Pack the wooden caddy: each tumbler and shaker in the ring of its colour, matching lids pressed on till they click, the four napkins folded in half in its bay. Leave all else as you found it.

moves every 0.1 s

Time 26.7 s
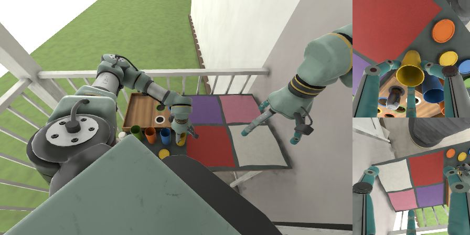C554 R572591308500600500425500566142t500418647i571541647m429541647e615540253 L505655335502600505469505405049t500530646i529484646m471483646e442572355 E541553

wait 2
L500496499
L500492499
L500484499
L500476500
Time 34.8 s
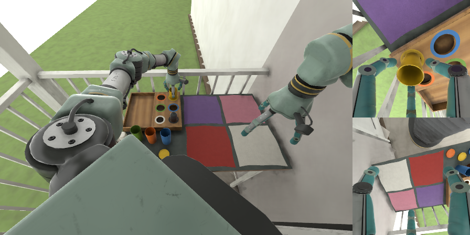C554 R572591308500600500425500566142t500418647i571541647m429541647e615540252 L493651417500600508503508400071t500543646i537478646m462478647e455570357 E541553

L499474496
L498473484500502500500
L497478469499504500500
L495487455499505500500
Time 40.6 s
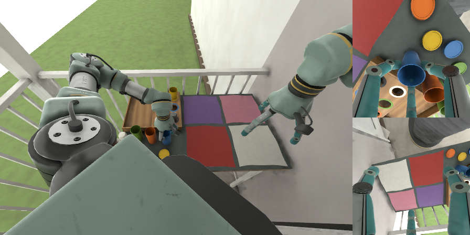C554 R572591308500600500425500566142t500418647i571541647m429541647e615540253 L485654337500600500469500405048t500531646i527484646m471484646e421568348 E541553

L500492499
L500483499
L500476499
L500466500
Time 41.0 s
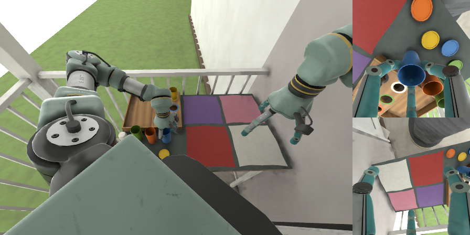C554 R572591308500600500425500566142t500418647i571541647m429541647e615540253 L485648337500600500469500405048t500531646i527484646m471484646e420566348 E541553

L500459502
L501454506
L502455512
L504460522500499501500
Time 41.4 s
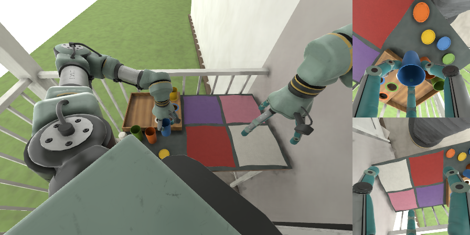C554 R572591308500600500425500566142t500418647i571541647m429541647e615540253 L485635339501600500469500405048t500531646i527484646m471484646e417559347 E541553

L505468531500497501500
L507478539500495501500
L508487544500494500500
L509494546500494500500
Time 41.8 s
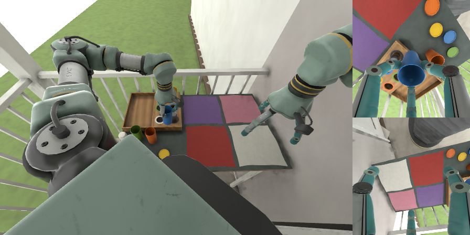C554 R572591308500600500425500566142t500418647i571541647m429541647e615540253 L488626354500600500474500403048t500531646i527484646m471484646e418556348 E541553

L509498548501494500500e515495508
L508500548501495500500
L508501548501495500500
L508501548501495500500
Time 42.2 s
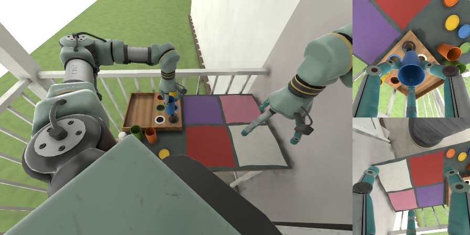C554 R572591308500600500425500566142t500418647i571541647m429541647e615540253 L490626371500600500481500402048t500531646i527484646m471484646e424555351 E541553

L509501547501494501500
L509504547501494501500
L508510544501494500500
L506521535501496500500
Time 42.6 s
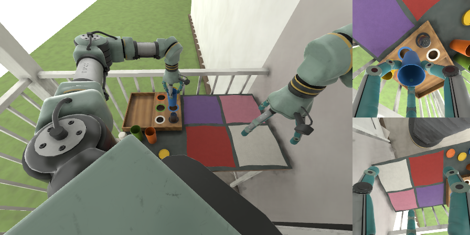C554 R572591308500600500425500566142t500418647i571541647m429541647e615540253 L493627386499600500487500401048t500531646i527484646m471484646e432555354 E541553

L504531525
L502534513
L500532505
L500523500
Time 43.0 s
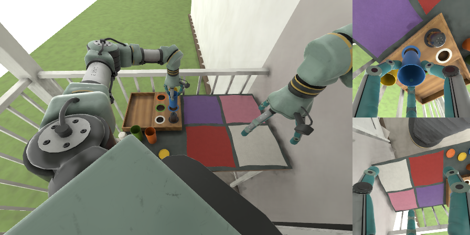C554 R572591308500600500425500566142t500418647i571541647m429541647e615540252 L494639393499600500489500401048t500531646i527484646m471484646e438560355 E541553

L500515499
L501507499
L500503498
hold
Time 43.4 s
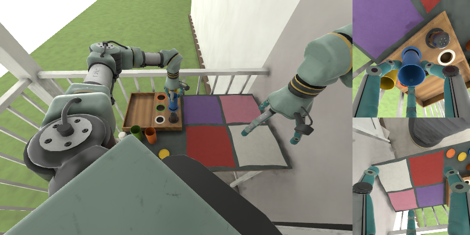C554 R572591308500600500425500566142t500418647i571541647m429541647e615540253 L494642393499600500489500401048t500531646i527484646m471484646e439562355 E541553

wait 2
L500500499
L500501499
L500502499
L500503498
